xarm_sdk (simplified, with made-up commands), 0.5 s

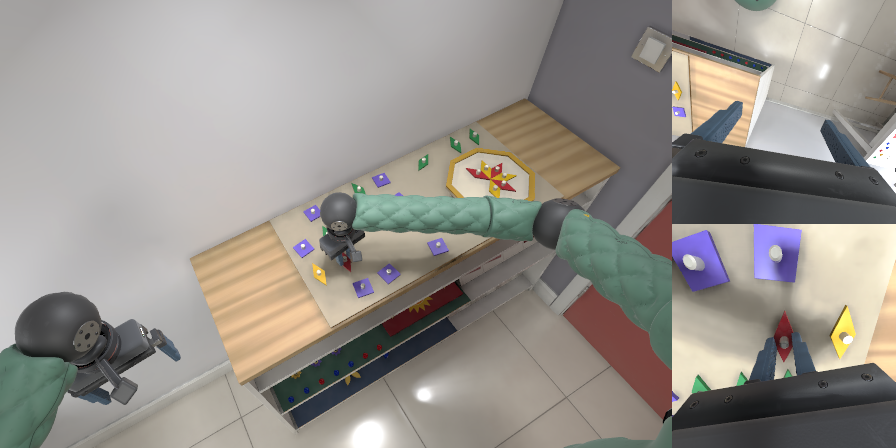R 764 -84 28, 0 0 -100, -6 100 0, 23. L 626 397 323, 0 0 -100, 0 100 0, 110. Base. Camera 264 186 990, 51 -26 -82, -55 -83 -8
right.set_servo_cartesian([763.8, -83.7, 28.1, -179.9, 0.0, -176.3])
right.set_gripper_position(176)
left.set_servo_cartesian([626.2, 397.0, 323.1, -179.9, -0.1, -180.0])
left.set_gripper_position(850)
base.move(0.0, 0.0, 0.0)

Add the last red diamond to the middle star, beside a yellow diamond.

right.set_servo_cartesian([763.6, -83.7, 28.7, -179.9, 0.0, -176.3])
right.set_gripper_position(0)
left.set_servo_cartesian([626.2, 396.9, 323.2, -179.9, -0.2, -180.0])
